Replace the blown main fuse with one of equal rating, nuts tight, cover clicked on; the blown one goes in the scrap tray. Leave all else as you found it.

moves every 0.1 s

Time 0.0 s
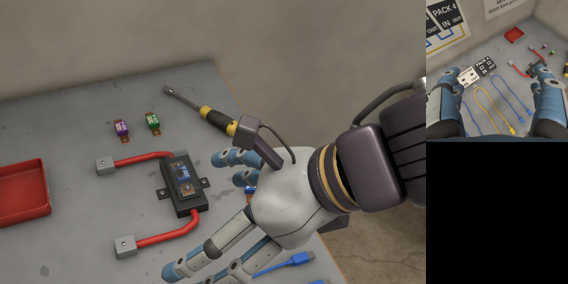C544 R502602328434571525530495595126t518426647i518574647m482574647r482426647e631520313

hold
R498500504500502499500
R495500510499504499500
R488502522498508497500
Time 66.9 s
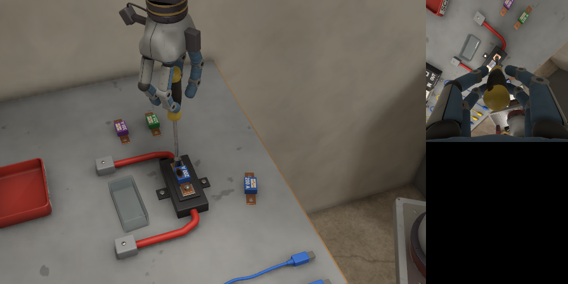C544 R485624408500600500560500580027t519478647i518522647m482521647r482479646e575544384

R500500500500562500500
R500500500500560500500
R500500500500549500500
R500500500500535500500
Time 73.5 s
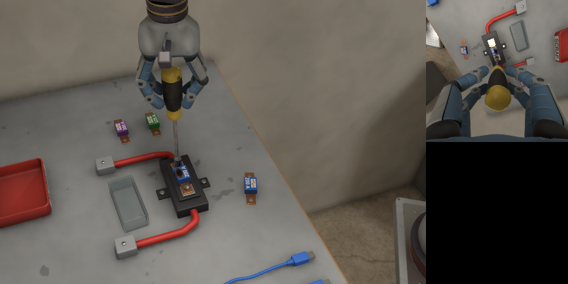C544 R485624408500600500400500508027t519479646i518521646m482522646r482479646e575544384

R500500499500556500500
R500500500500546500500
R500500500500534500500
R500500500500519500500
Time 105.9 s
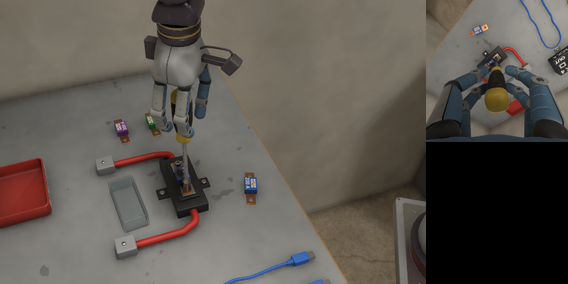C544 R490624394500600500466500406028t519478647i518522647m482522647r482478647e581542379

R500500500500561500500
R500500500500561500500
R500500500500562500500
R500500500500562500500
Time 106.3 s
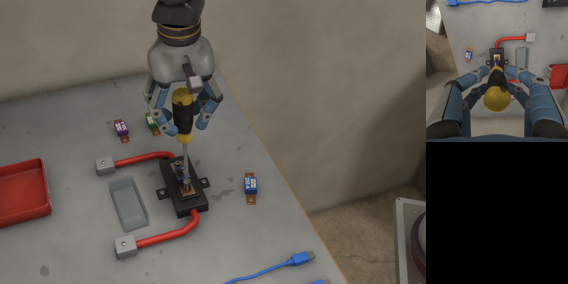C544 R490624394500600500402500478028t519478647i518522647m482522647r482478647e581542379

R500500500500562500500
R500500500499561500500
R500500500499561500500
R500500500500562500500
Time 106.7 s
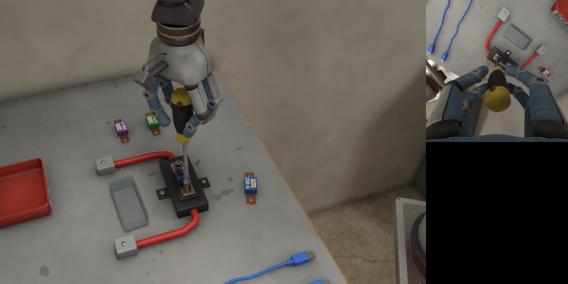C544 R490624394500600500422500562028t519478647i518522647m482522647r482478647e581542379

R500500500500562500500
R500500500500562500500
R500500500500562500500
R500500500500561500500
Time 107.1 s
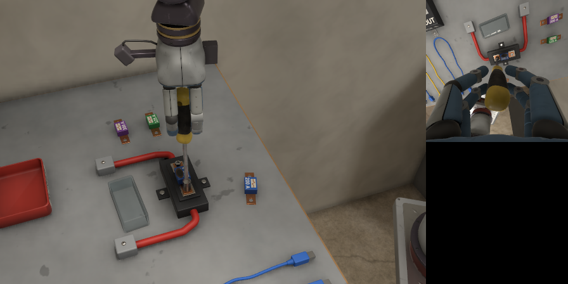C544 R490624394500600500500500600028t519478647i518522647m482522647r482478647e581542379

R500500500500561500500
R500500500500562500500
R500500500500562500500
R500500500500561500500
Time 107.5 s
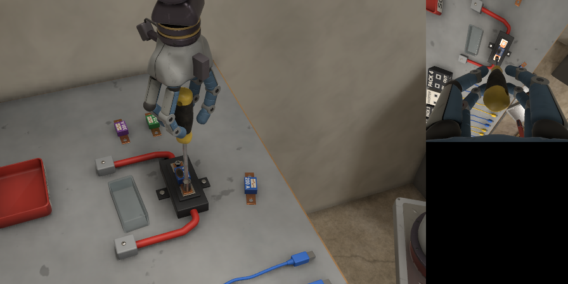C544 R490624394500600500570500571028t519478647i518522647m482522647r482478647e581542379

R500500500500559500500
R500500500500549500500
R500500500500535500500
R500500500500519500500
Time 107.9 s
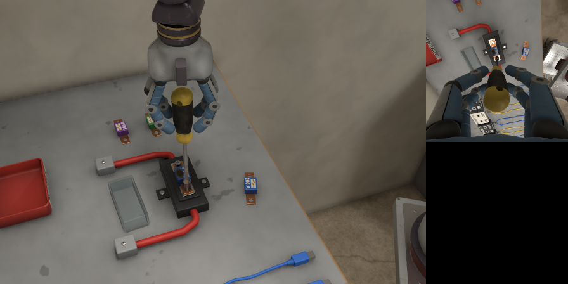C544 R490624394500600500600500509028t519478647i518522647m482522647r482478647e581542379

hold
hold
hold
R500500500500499500500t500505500i500495500m500495500r500504500
R500500500500498500500t500506500i500494500m500494500r500506500
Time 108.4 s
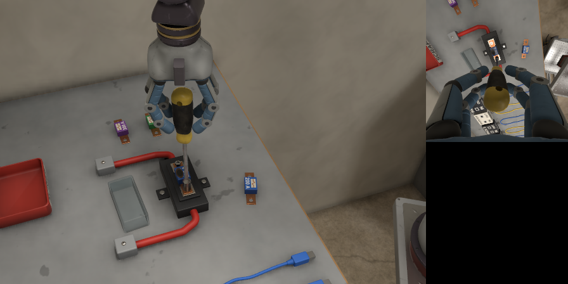C544 R490624394500600500600500504026t519479647i518521647m482521647r482479647e581542379

R500500500500496500500t500506500i500494500m500494500
R500500500500492500500t500502499i500497499m500497499r500502499
R500500500500482500500t500509496i500487495m500487495r500512495
R500500500500469500500t500502500i500498500m500498500r500502500
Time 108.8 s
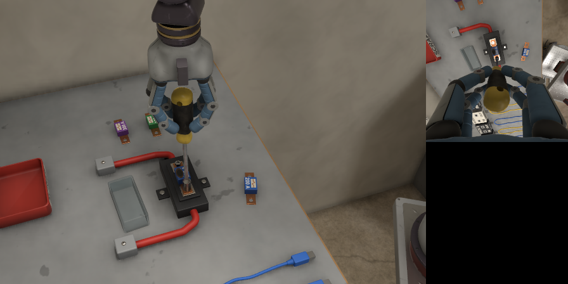C544 R490624394500600500598500518011t519486646i518513646m482513646r482486645e581542379

R500500500500455500500t500505499i500493498m500493498r500506499
R500500500500445500500t499513494i500483492m500481491r500517492
R500500500500440500500t499517492i500477488m500475487r500523488
R500499500500438500500t499510495i500486493m500484492r500514493
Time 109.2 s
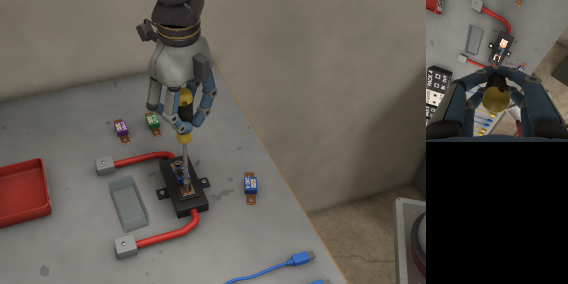C544 R490625394500600500561500579002t519489645i518507644m482509645r482492644e581542379

R500499500500438500500t499508497i500491496m500489495r500509496
R500499500500438500500t499505498i500495498m500493497r500505498
R500499500500438500500t499503499i500498499m500496498r500502499
R500500500500438500500t499502499i500499500m500497499r500501500
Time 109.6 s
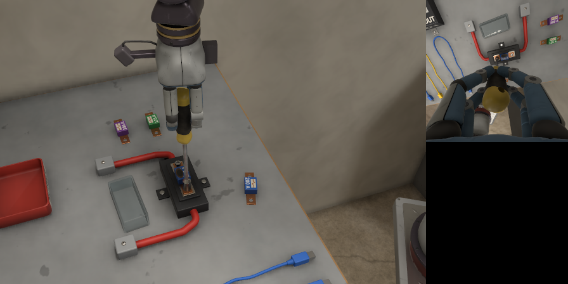C544 R490624394500600500487500599004t519489645i518508644m482510645r482491644e581542379

R500500500500438500500t499502500i500500501m500497500r500500501
R501500500500438500500t499501500i500500501m500498500r500499501
R500500500500439500500i500501500m500499500r500498501
R500500500500439500500t499501500i500501500
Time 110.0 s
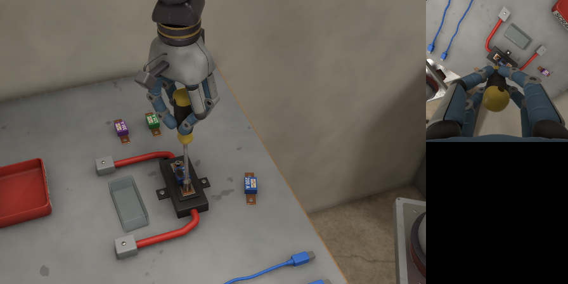C544 R490624394500600500414500552006t519488646i518509646m482511646r482490645e581542379

R500500500500438500500
R500500500500438500500t499500500i500501501m500499500r500498501
R500500500500438500500i500502501m500500499
R500500500500438500500m500501500
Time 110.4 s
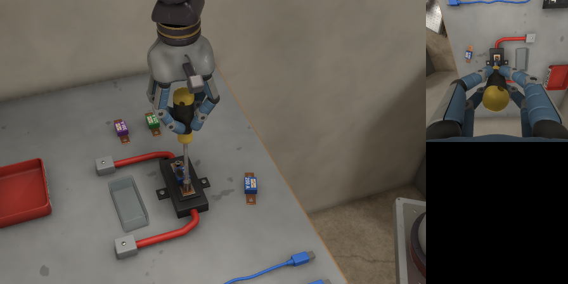C544 R490624394500600500410500456008t519487647i518511646m482512646r482489646e581542379

R500500500500438500500r500498500
R500500500500438500500m500499500
R500500500500439500500
R500500500501439500500
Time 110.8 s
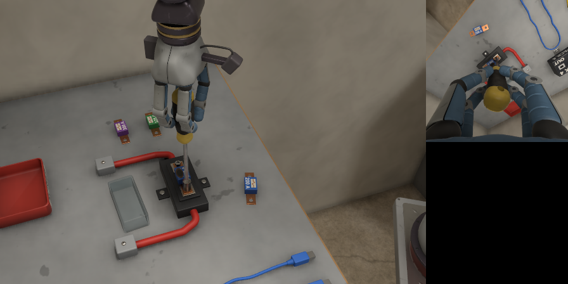C544 R490624394501600500478500402009t518487647i518512646m482513646r482487646e581542379

R500500500501438501500
R500500500500438500500
R500500500500438500500
R500501500500440500500
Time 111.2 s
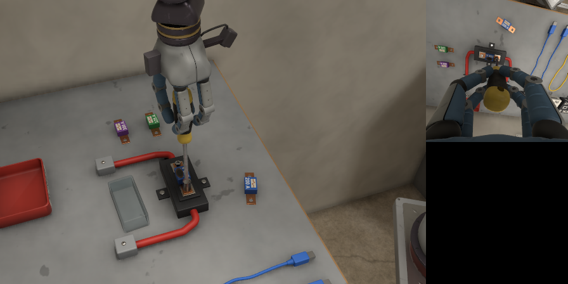C544 R490624394500600500562500422009t518487647i518512646m482513646r482487646e581542379

R500500500500451500500
R500500500500466500500
R500500500500482500500
R500500500500493500500
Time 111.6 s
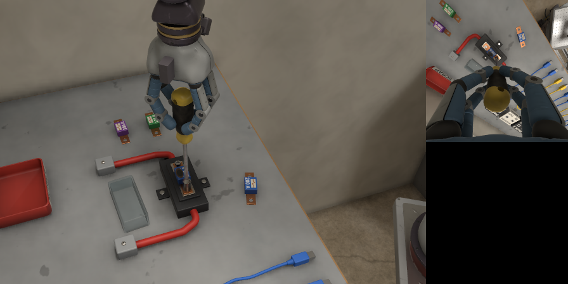C544 R490624394500600500593500464009t518487647i518512646m482513646r482487646e581542379

hold
hold
R500500500500501500500m500499500
R500500500500502500500
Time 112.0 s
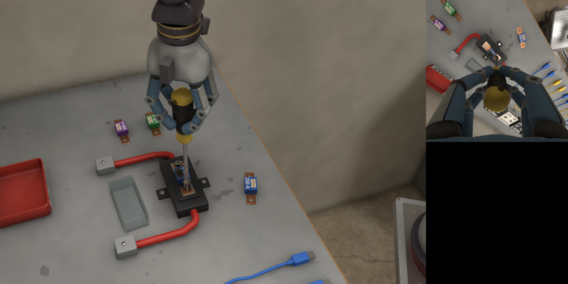C544 R490624394500600500594500465009t518487647i518512646m482513647r482487646e581542379

R500500500500504500500t500499500m500501500
R500500500500508500500i500501500r500499500
R500500500500518500500t500499500i500502500m500501500r500498500
R500500500500531500500t500499500i500502500m500501500
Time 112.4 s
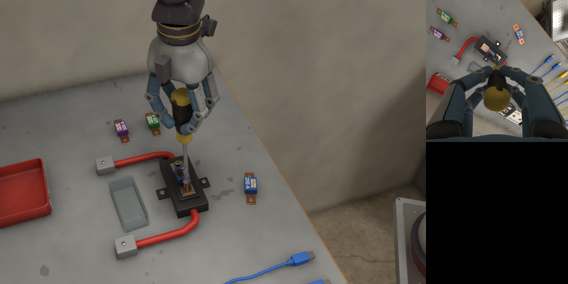C544 R490624394500600500585500447012t518485647i518513646m482515647r482486646e581542379

R500500500500545500500t500497500i500504500m500503500r500496500
R500500500500556500500t500493500i500508500m500507500r500493500
R500500500500561500500r500493501
R500500500500561500500t500497500i500506501r500494501
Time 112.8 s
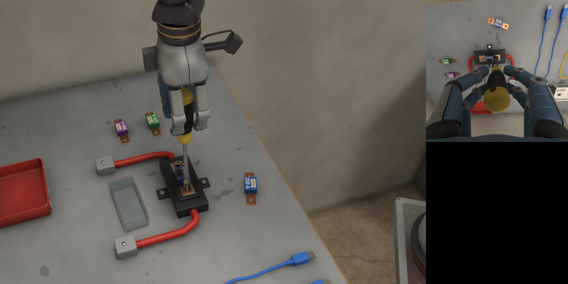C544 R490624394500600500521500402025t518479647i518520646m482521647r482480646e581542379

R500500500500561500500r500498501
R500500500500562500500i500501500
R500500500499562500500
R500500500499562500500
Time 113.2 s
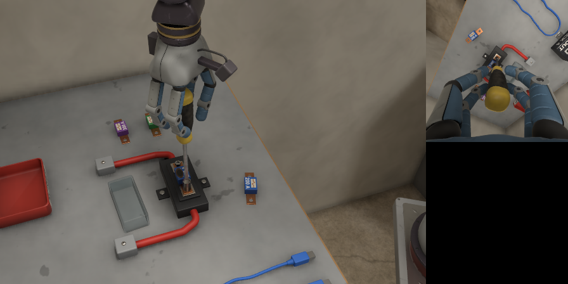C544 R490624394500600500437500422027t518479647i518521647m482522647r482478647e581542379

R500500500500562500500
R500500500500562500500
R500500500500562500500
R500500500500562500500
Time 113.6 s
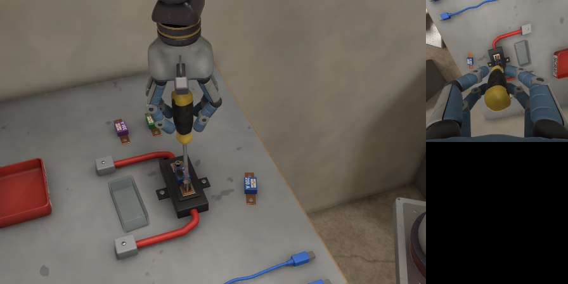C544 R490624394500600500400500501027t518479647i518521647m482522647r482478647e581542379

R500500499500561500500
R500500500499561500500
R500500500499562500500
R500500500500562500500
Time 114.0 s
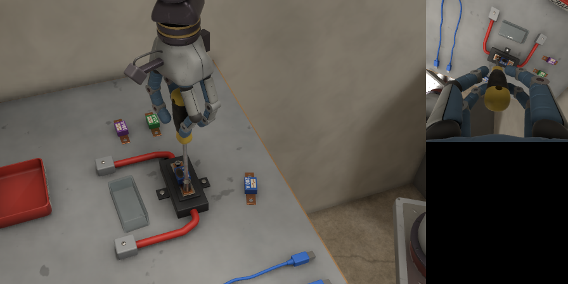C544 R490624394500600500438501578027t518479647i518521647m482522647r482478647e581542379

R500500500500562500500
R500500500500562500500
R500500500500562500500
R500500500500561500500
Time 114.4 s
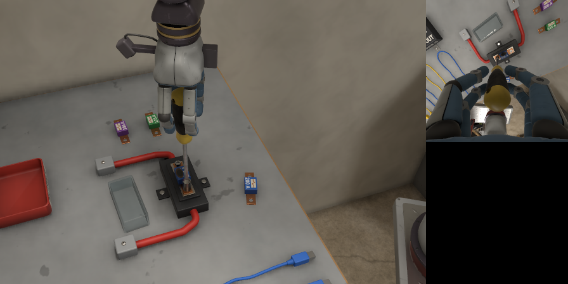C544 R490624394500600500511500599027t518479647i518521647m482522647r482478647e581542379

R500500500500561500500
R500500500500562500500
R500500500500562500500
R500500500500560500500
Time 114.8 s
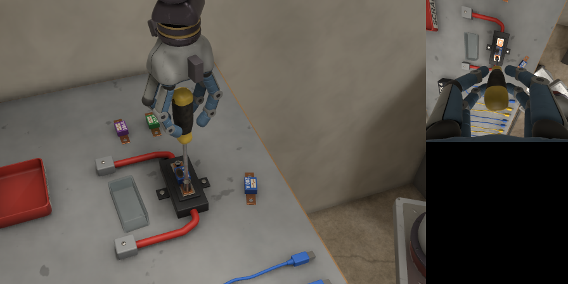C544 R490624394500600500590500545027t518479647i518521647m482522647r482478647e581542379

R500500500500549500500
R500500500500535500500
R500500500500518500500
R500500500500506500500
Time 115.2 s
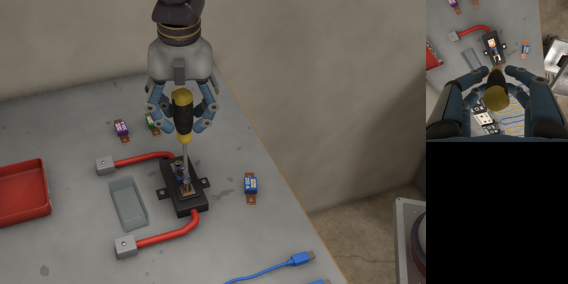C544 R490624394500600500600500503027t518479647i518521647m482522647r482478647e581542379

hold
hold
Rt500504500i500497500m500496500r500504500
R500500500500499500500t500506500i500495500m500494500r500506500
R500500500500496500500r500506500
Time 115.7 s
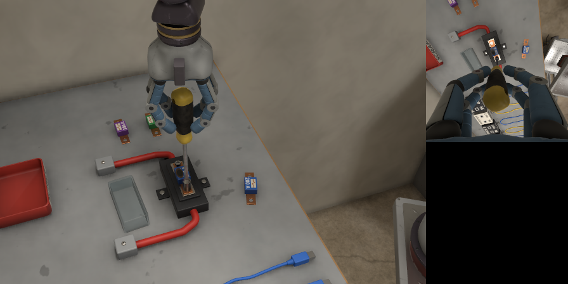C544 R490624394500600500600500504019t518483647i518518647m482518647r482482647e581542379

R500500500500492500500t500504500i500495500m500495500r500505500
R500500500500481500500t500504499i500494499m500494498r500507498
R500500500500469500500t500512495i500484494m500483493r500517493
R500500500500455500500t500500499i500499500m500499500r500499500
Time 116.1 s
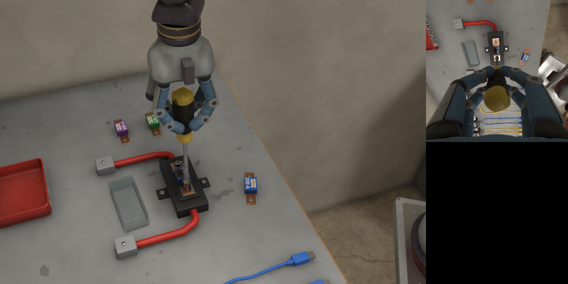C544 R490624394500600500593500537007t519489645i518511645m482511645r482490645e581542379

R500500500500445500500t500498501i500502501m500502501
R500500500500439500500t500497502i500503502m500503502
R500500500500438500500i500503501m500503501r500498501
R500500500500438500500i500501500
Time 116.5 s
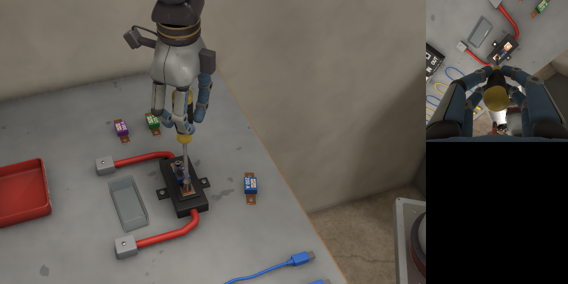C544 R490624394500600500531500595013t519485647i518515647m482514647r482485647e581542379

R500500500500438500500r500501500
R500500500500438500500r500501500
R500500500500439500500t500500499m500499500
R500500500500439500500
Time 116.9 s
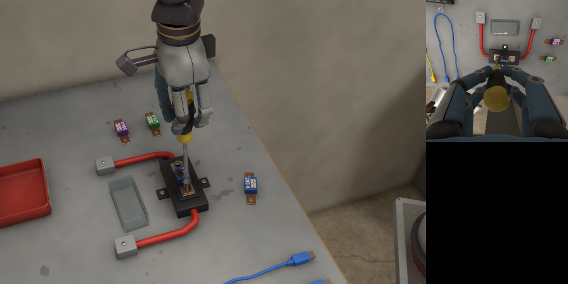C544 R490624394501600500455500590013t519486647i518514647m482515647r482486647e581542379

R500500500500438501500
R500500500500438501500
R500500500500438500500
R500500500501438500500t499501500m500500499
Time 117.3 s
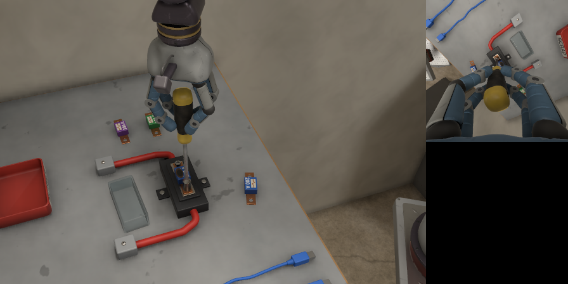C544 R490624394500600500401500510013t519485646i518514647m482514647r482486647e581542379

R500500500501438500500
R500500500500438500500
R500500500500438499500m500499500
R500500500500439500500
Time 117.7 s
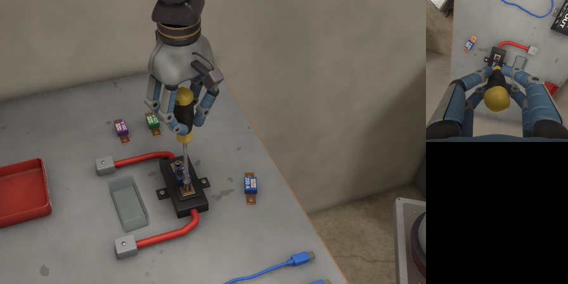C544 R490624394500600500430500429013t518486647i518514647m482515647r482486647e581542379

R500500500500439500500t500501500
R500500500500438500500
R500500500501438500500
R500500500500438500500t501500500
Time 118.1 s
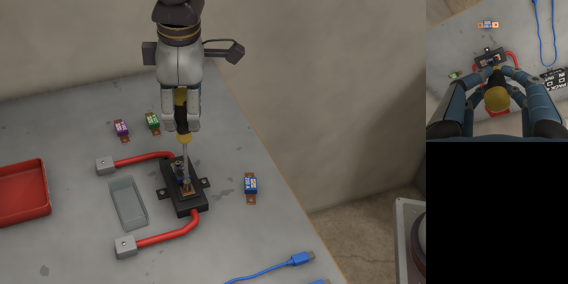C544 R490624394500600500511500401012t518486647i518514647m482514647r482486647e581542379

R500500500500438500500
R500500500500438500500
R500500499500441500500
R500500500500452500500m500499500
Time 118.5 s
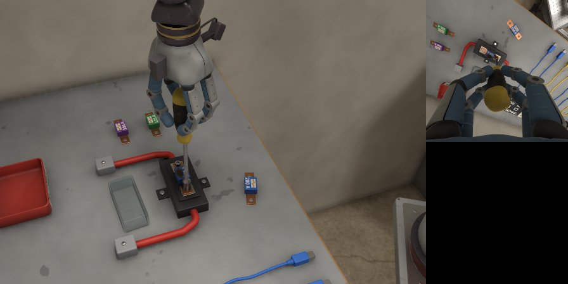C544 R490624394501600500577499436012t519486647i518514647m482514647r482486647e581542379

R500500500500465500500
R500500500500481501500t499500500
Rm500499499
R500500500500499500500
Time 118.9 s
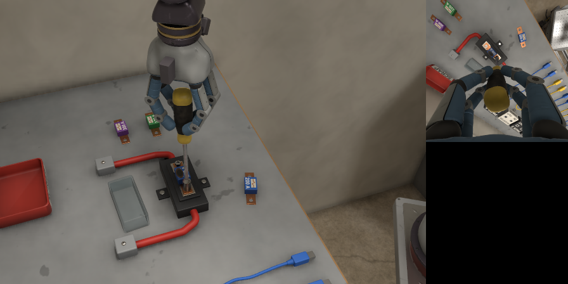C544 R490624394500600500594500465013t518486647i518514647m482514647r482486647e581542379

hold
hold
R500500500500501500500t500497500i500503500m500503500r500497500
R500500500500502500500t500492499i500506500m500507500r500493499
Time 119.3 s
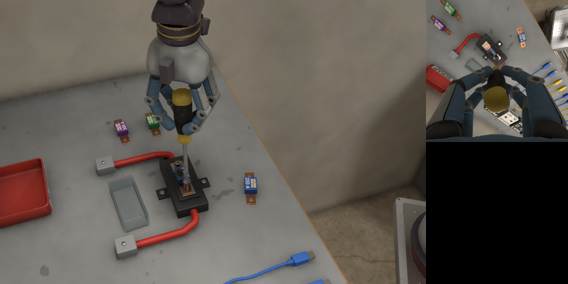C544 R490624394500600500593500464016t518484647i518516647m482515646r482485647e581542379

R500500500500504500500t500491499i500507500m500509500r500493500
R500500500500508500500t500495500m500506500r500495500
R500500500500518500500t500499500m500502500
R501500500500531500500
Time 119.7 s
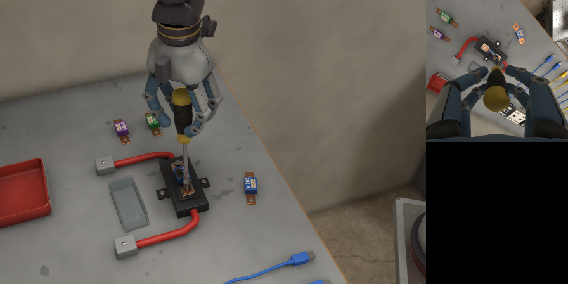C544 R490624394500600500585500447028t518478646i518522647m482522646r482479647e581542379

R501500500500545500500t500501500
R500500500500554500500
R499500500500559500500
R500500500500560500500
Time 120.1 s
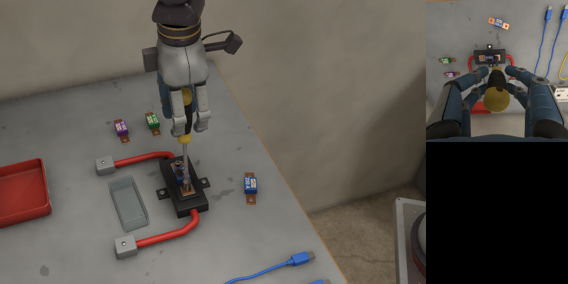C544 R490624394500600500533500406028t518478646i518522647m482522646r482479647e581542379

R500500500500561500500
R500500500499561500500
R500500500499560500500
R500500500500560500500
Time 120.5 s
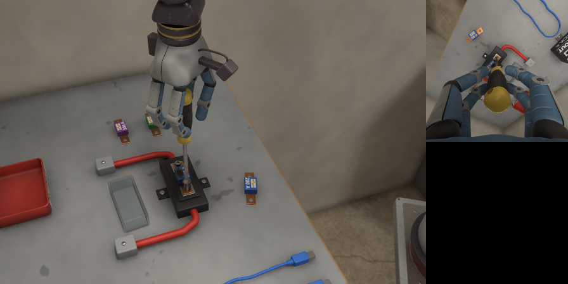C544 R490624394500600500440500420027t518478646i518522647m482522646r482479647e581542379

R500500500500560500500
R500500500500561500500
R500500500499561500500
R500500500499560500500
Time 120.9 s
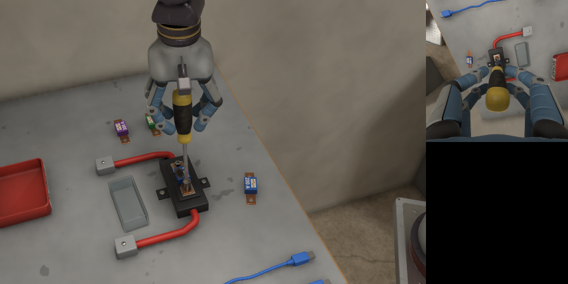C544 R490624394500600500400500495027t518478646i518522647m482522646r482479647e581542379

R500500500500560500500
R500500500500561500500
R500500500500561500500
R500500500500558500500
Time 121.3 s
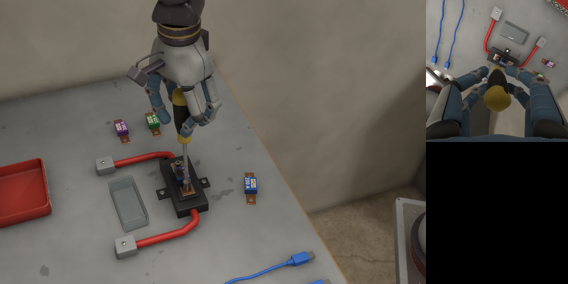C544 R490624394500600500432500574027t518478646i518522647m482522646r482479647e581542379

R500500500500547500500
R500500500500534500500
R500500500500519500500
hold
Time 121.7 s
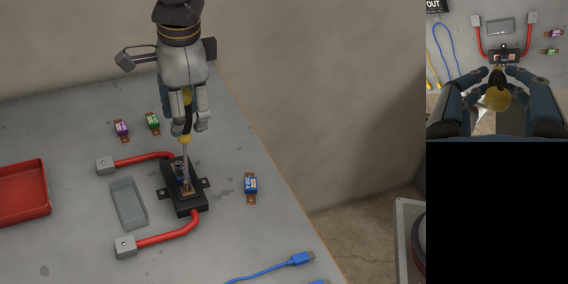C544 R490624394500600500469500595027t518478646i518522647m482522646r482479647e581542379

hold
hold
Rt500510500i500492500m500492501r500509500
hold
Ri500491500m500491500r500509500
